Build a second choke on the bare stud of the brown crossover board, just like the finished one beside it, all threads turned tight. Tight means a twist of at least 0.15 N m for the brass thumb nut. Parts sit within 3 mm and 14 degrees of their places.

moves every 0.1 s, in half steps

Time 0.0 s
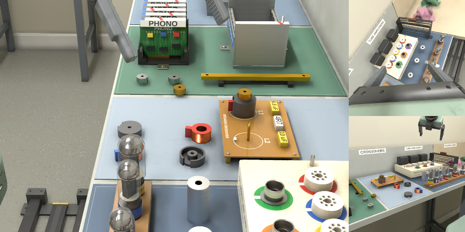C532 R501564393543574449414518452110e389506403

R500500500500500500460
R501508506500498500460
R502522515500492500462
R503544533499482502500
R504566550498470506500
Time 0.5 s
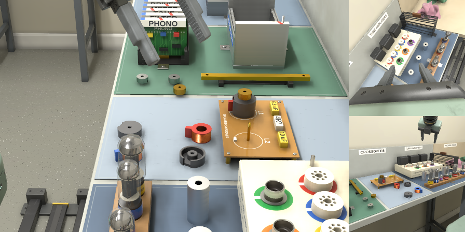C532 R502571398547575453419516444062e389506403

R508586562496456510500
R508596569492446512500
R506600573490440512500
R507602575489434510500
R508602574490434508500
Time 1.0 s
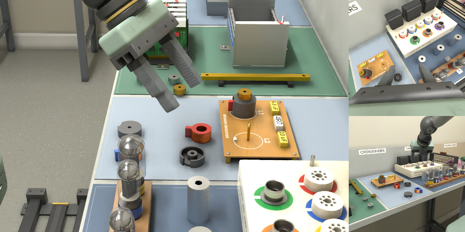C532 R504598417559577476459503409062e396505404

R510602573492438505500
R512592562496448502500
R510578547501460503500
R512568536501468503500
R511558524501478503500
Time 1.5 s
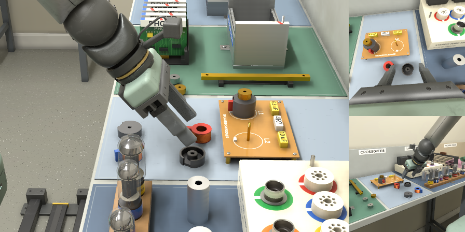C532 R507621431562579499499499400062e414507408

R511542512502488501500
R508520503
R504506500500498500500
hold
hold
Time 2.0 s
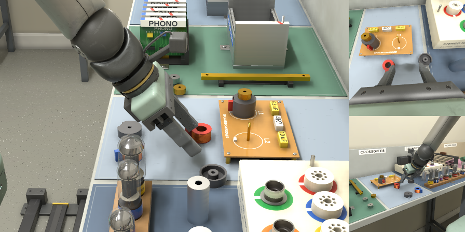C532 R509625432561579502503500400062e420508409

hold
hold
R501486498499502502500
R502472497500504504500
R500466496501504506500
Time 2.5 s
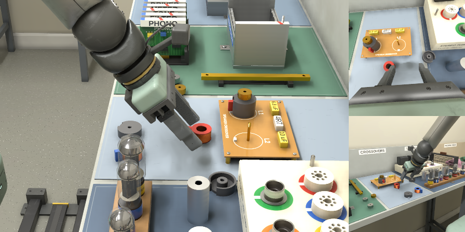C532 R509621431560580501501500400062e418507409

R503470492500506507500
R504470490499508509500
R504472490500506512500
R504472490500506512500
R514478471501512517500
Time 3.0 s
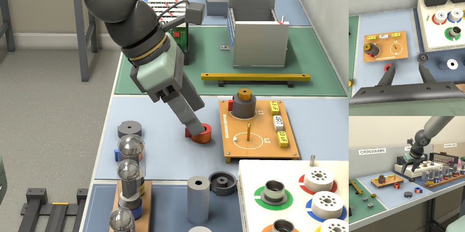C532 R510613428552586496494500400062e413506407

R528490437503522528500e537506483
R535514423506524535500
R531544437506522532500
R521556464504516524500
R512548481503510514500
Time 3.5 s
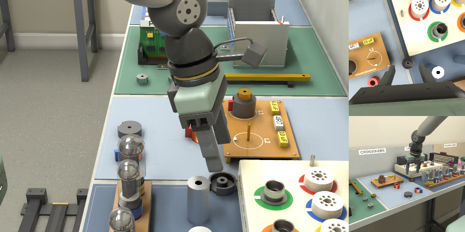C532 R517621413526596493476500403062e429510402

R504528493
R500512500
hold
R500500500
hold
R503506499
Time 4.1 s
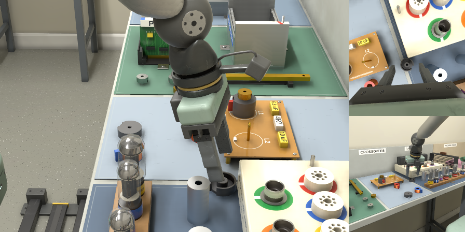C532 R518624413525596493475500403062e433512402

R503516499
R506526499500502500500
R506532499
R503532499
R500524500
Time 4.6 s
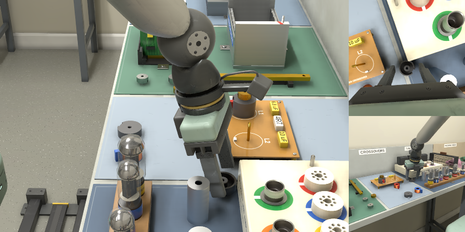C532 R519631413525597493474500404062e438514402

R500514500
hold
R500502500
hold
hold
R500500500500500500473
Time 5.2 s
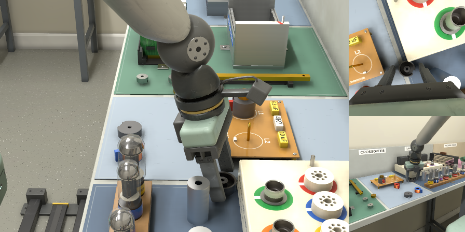C532 R519633413525597493474500404062e439514402

hold
hold
hold
R500490500
R500472500500500500494
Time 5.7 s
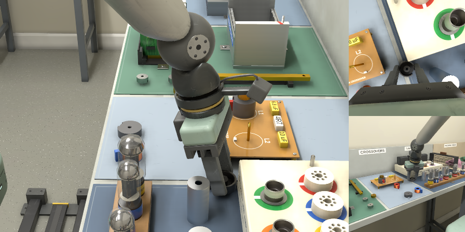C532 R519631413525597493474500404040e439514402

R500444500500506500500
R501414503499514502500
R508400517499528502500
R523406543500550500500
R536434570500564500500
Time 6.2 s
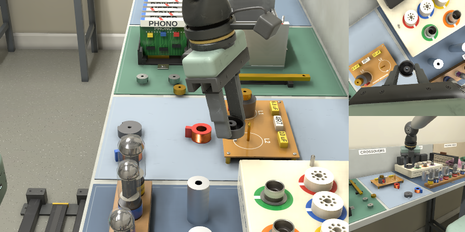C532 R522608419522597486447500415040e430511404

R545472590500570500500
R544512587500564500500
R534542569500554500500
R523550543500538500500
R510544521501522498500
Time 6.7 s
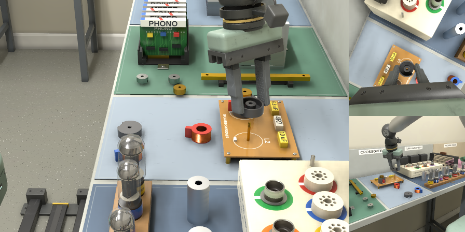C532 R531615437512597477413499450040e448520415

R501528506501510498500
R498512499
hold
R500500500
hold
R500500500500498500500
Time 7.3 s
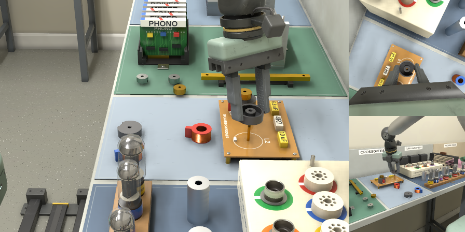C532 R531617437512597477412500452040e450521416

R502502501500496500500
R502506501500494500500
R502510501
R500510500
R500510500
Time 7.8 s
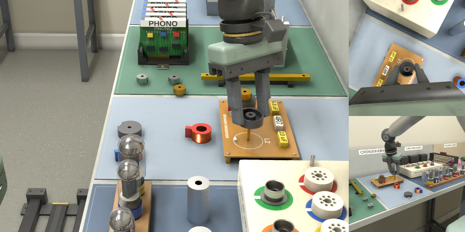C532 R531619437513597478413500450040e450522416

R500510500
R500510500
R500510500
R500512500
R500512500
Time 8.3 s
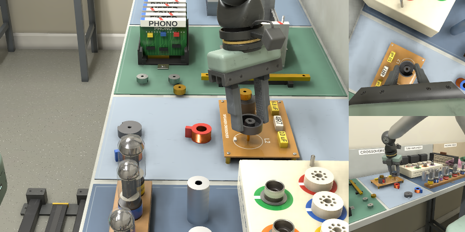C532 R531623437513597478414500450040e452522417

R500510500
R500510500
R500512500
R500512500
R500510500
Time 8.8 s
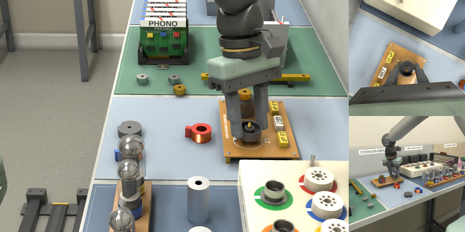C532 R531626437513597478414500450040e453523417

R500510500
R500510500
R500512500
R500510500
R500506500
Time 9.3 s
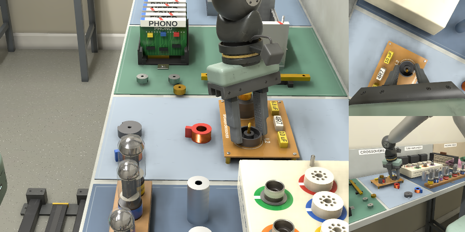C532 R531628437513597478413500450040e454524418

hold
hold
R500500500
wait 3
R500500500500500500515
hold
hold
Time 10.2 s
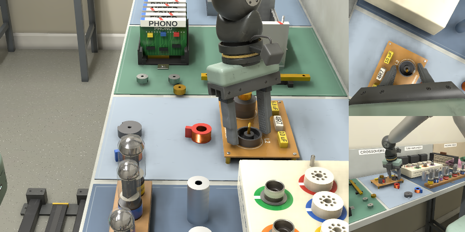C532 R531628437513597478413500450055e454524418

hold
R500494500
R500476500
R493456503497492498500
R477440509487474491500
R457440520477456483500
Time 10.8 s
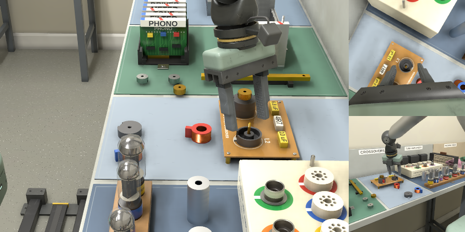C532 R529619438518595475418500442055e448520417

R437464528476444475500
R426490534475442472500
R424508534479444473500
R440520528486454477500
R473528513491472485500
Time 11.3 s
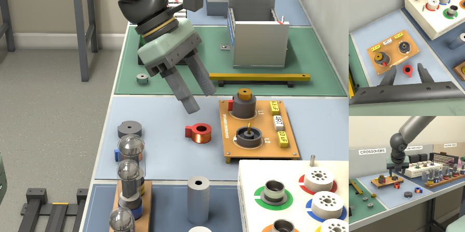C532 R511617446553581475457500410055e426511418

R498528503495486492500
R503516499
R500504500
R500500500500500500500
hold
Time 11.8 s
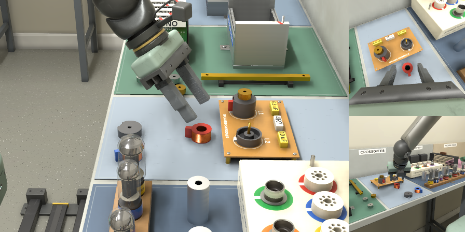C532 R511621447557579477463500407055e427511420

R501504498
R508516495
R512526496
R512532496
R508532498500498500500
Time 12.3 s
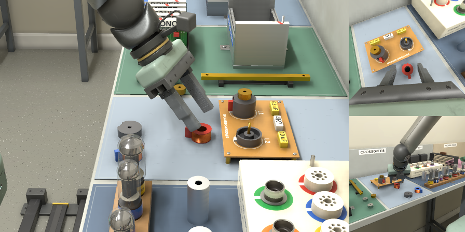C532 R513625446557579477463500407055e431513422

R504526498
R500516500
R500508500
hold
hold
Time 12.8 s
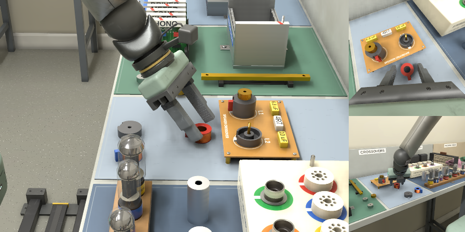C532 R513630446558578477463500407055e433514423

R500500500500500500471
hold
hold
hold
R500498500
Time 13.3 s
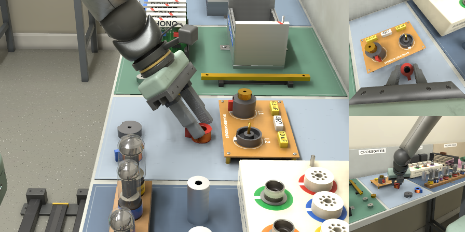C532 R513630446558579477463500407034e433514423

R500484500
R500466500
R509436496500494500500
R523410491500486500500
R553424477500482500500
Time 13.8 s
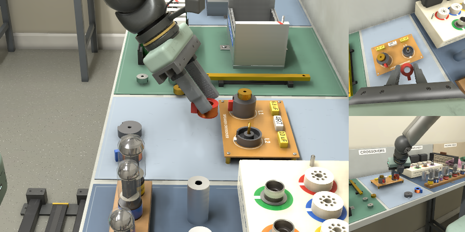C532 R517614444559578481470500405034e426510417

R585458464500480500500
R582502464500484500500
R555530473501490498500
R529540488499494497500
R509534496
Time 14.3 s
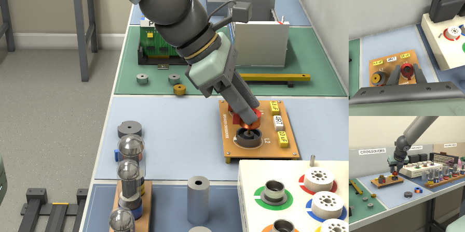C532 R532618438561578488480500402034e433513415

R498518499500500500500
hold
hold
R499500502
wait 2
R502502501500498500500
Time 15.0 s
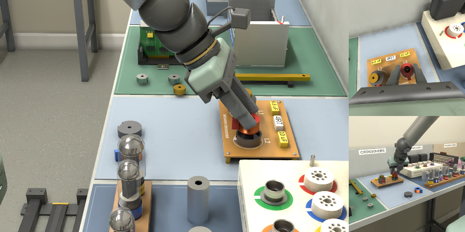C532 R532619438561578488480500402034e435513416

R502506501
R500510500
R499512502
R500512500
R500512500
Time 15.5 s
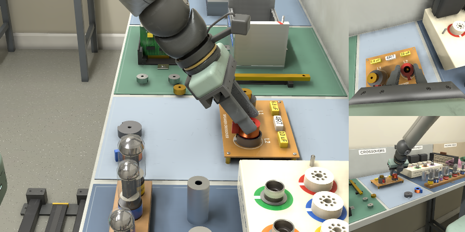C532 R532621438561578488481500402034e436514417

R498514499
R500516500
R500510500
hold
hold
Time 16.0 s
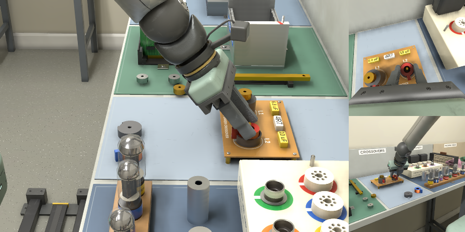C532 R532624438561578488481500402034e437515418

R500502500500500500528
hold
hold
hold
R500494500
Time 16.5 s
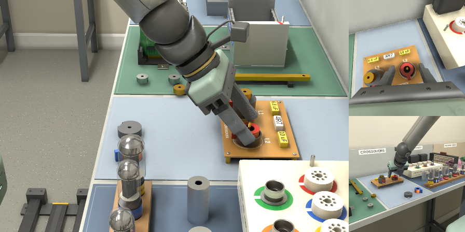C532 R532624438561578488481500402062e437515418

R500482500
R492466502500504500500
R466454509500510500500
R438452515499516502500
R412470522501522503500
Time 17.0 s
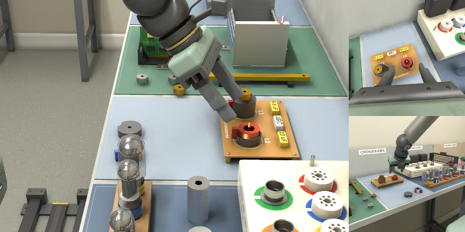C532 R522614440559579483472500404062e429511416

R399492528501526503500
R392502528501528503500
R390506527501530503500
R389510529501530503500
R395514528499528502500
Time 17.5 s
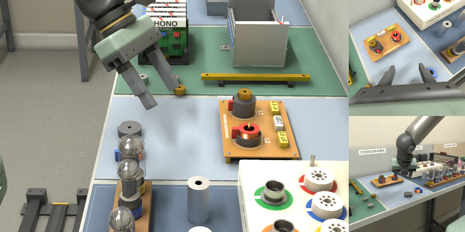C532 R493615448552580469448500415062e417508417

R402524523499524502500
R421534516501520503500
R458536506501512503500
R489532498500506500500
R501518498500502500500
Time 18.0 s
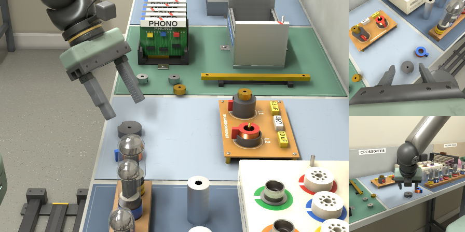C532 R480623450547580462437500422062e418509421

hold
hold
R505510496
R508522491
R509532489
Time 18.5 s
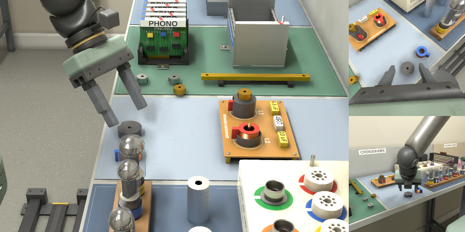C532 R481626449547580463438500422062e420510422

R507534493
R504528498
R501520498
R500510500
hold
